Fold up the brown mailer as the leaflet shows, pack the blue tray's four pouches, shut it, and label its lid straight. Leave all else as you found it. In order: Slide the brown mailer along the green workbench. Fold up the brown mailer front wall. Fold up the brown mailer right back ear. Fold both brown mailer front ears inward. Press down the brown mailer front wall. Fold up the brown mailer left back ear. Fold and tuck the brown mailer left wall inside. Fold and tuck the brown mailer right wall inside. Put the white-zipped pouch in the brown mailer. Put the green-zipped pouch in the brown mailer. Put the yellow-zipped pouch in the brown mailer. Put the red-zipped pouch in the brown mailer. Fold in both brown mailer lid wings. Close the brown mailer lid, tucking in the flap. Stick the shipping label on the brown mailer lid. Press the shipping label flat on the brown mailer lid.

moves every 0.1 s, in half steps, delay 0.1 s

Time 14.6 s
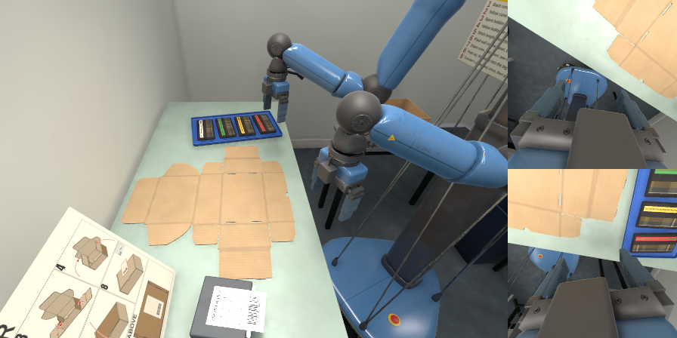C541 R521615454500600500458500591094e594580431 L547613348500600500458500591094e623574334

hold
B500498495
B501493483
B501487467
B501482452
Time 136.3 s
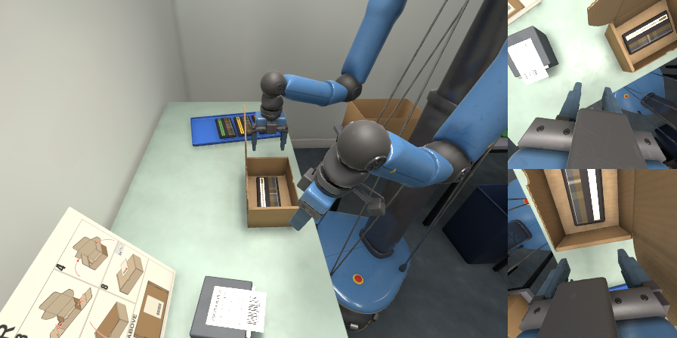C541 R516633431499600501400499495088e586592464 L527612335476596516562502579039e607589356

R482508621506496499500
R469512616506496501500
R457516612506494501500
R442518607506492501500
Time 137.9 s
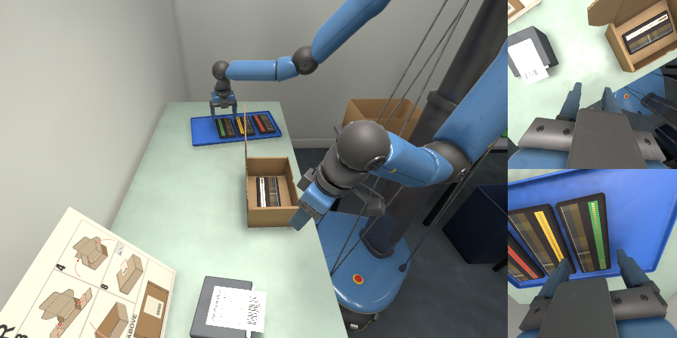C541 R470648505497599515403501477085e549575482 L527612335476596516562502579039e607589356

hold
R502500500500504500500
R509500504496516499500
R520500510494534499500
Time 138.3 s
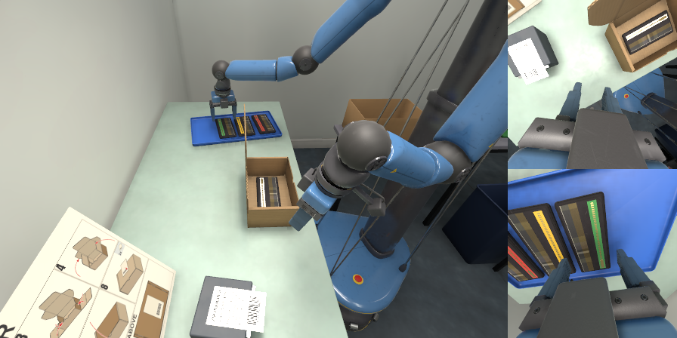C541 R470648505497599516402500478085e549575482 L527612334476596516562502579039e607589356

R535500519490556498500
R544498523487574495500
R550498526485584495500
R552498527485586495503
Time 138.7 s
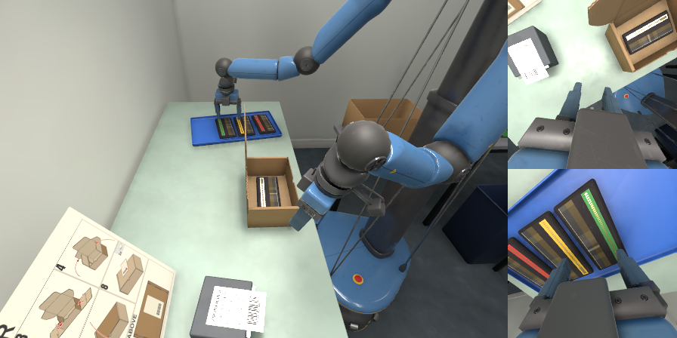C541 R477648509504600508402502519085e551576486 L527612334476596516562502579039e607589356

R552498527485588493500
R548498526485588493500
R546498524485584495500
R544498523487580495500
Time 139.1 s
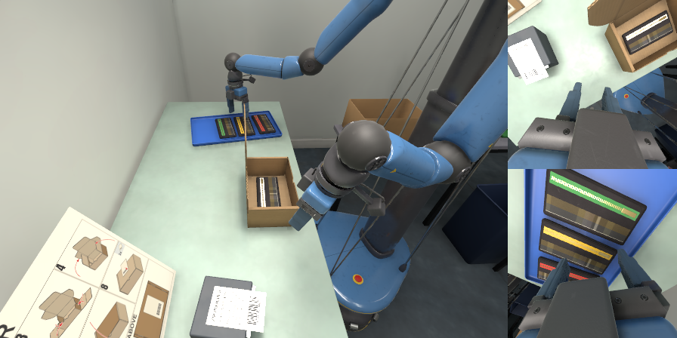C541 R488648515508599492436512576088e557579491 L527612335476596516562502579039e607589356

R535498519489564496500
R522500513493542496500
R511512506496522497500
R502524502
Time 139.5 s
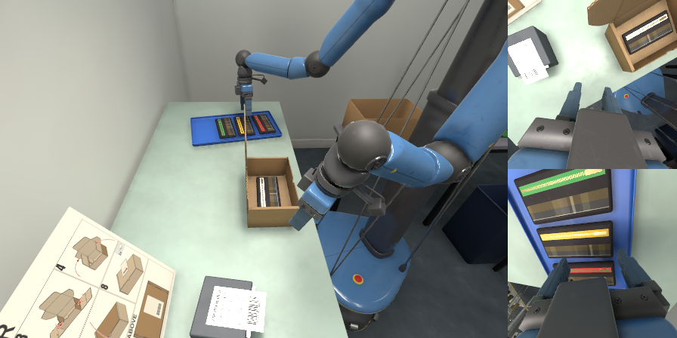C541 R496647519504598480479520596088e564582494 L527612335476596516562503579039e607589356

R500530500
R500530500
R501522494
R504512489
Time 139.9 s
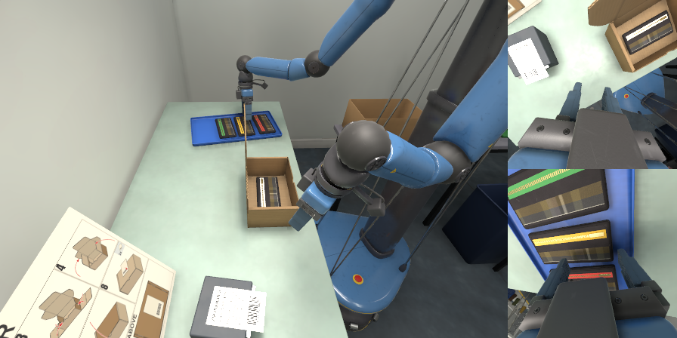C541 R496654519504598479482521596088e563581494 L527612334476596516562502579039e607589356

R509506485
R513500486
R515498489
R516500489
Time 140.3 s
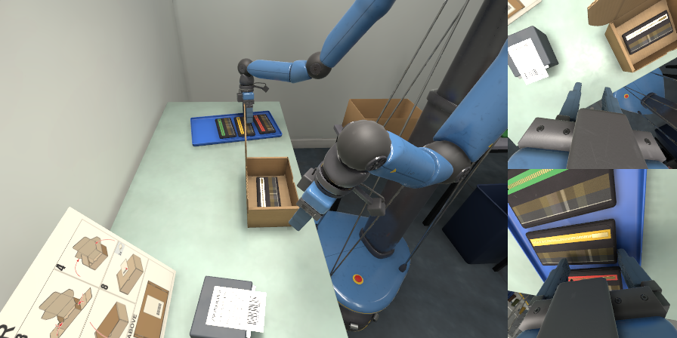C541 R498655517504598480482521596088e565583493 L527612335476596516562502579039e607589356

R516500491
R514500491
hold
R502498498
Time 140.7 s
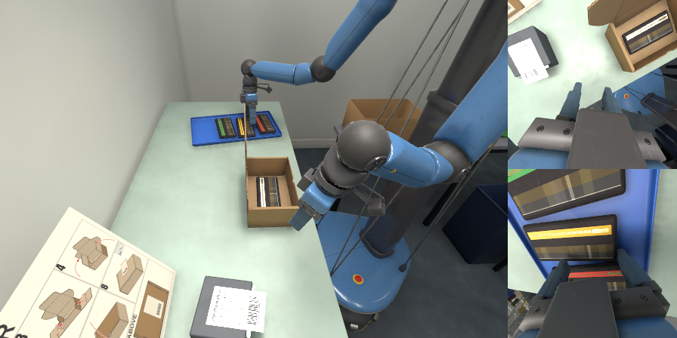C541 R501655514504598480482521596088e569585490 L527612335476596516562502579039e607589356

R501486506
R496472509500494500500
R479470502506468501500
R461474492511440504500
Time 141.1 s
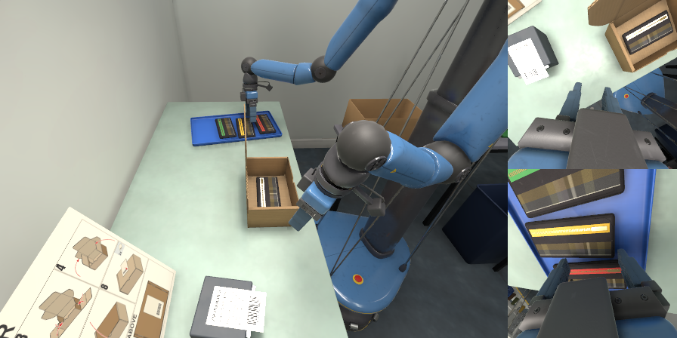C541 R501652515504598480480521596088e569585491 L527612334476596516562502579039e607589356

R445484487515418505500
R436494483517402505497
R430496482517396505500
R430496482517398507500
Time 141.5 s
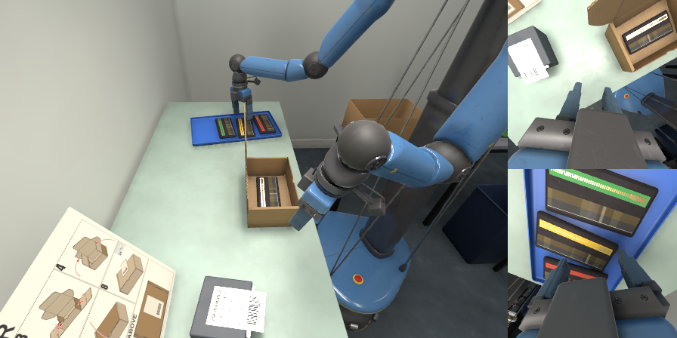C541 R490649513509599494428510569088e559580489 L527612334476596516562503579039e607589356

R432498484517400507500
R438498485515406507500
R450496486511428506500
R465496491509452504500
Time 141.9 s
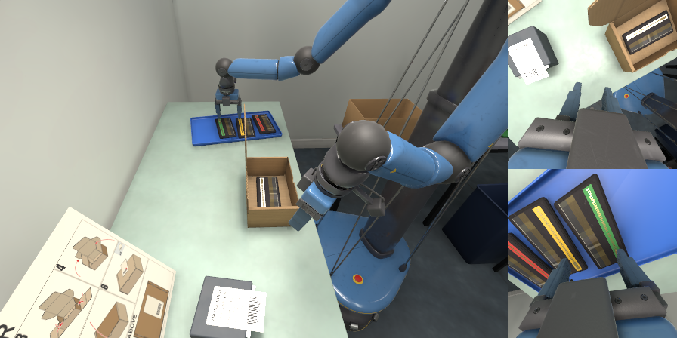C541 R474648509501599511400501500085e550575485 L527612334476596516562502579039e607589356

R482498496505474503500
hold
R502500500500500500500
hold
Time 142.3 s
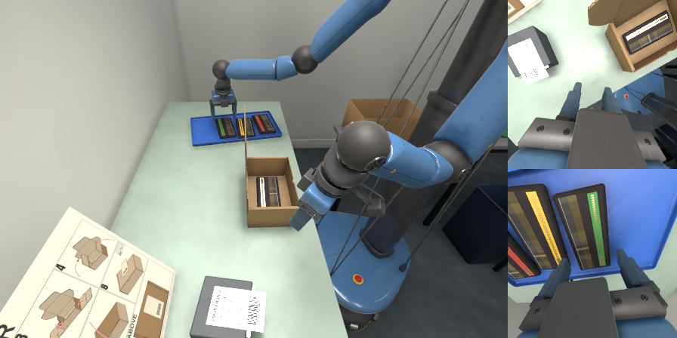C541 R470648508496599515403500476085e549574483 L527612334476596516562502579039e607589356

R500500502
R498508510
R496516520
R496522522
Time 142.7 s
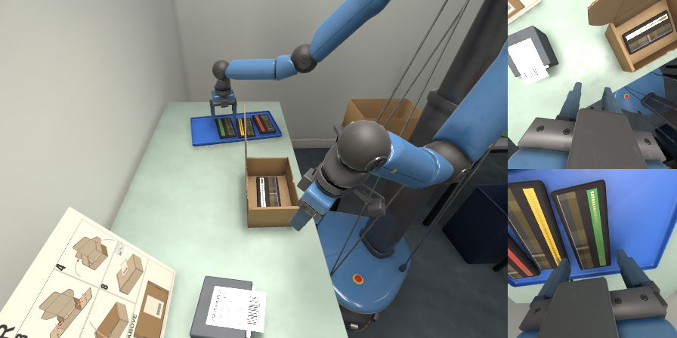C541 R469649509496599516403500477085e548574484 L527612334476596516562502579039e607589356

R494524519
R498526512
R499524504
R500520500
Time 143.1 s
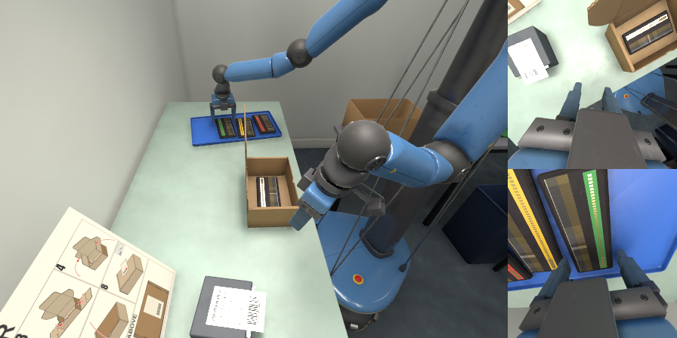C541 R469655513497599515403500477085e544570486 L527612335476596516562503579039e607589356

R500514500500500500487
hold
R500502500
hold
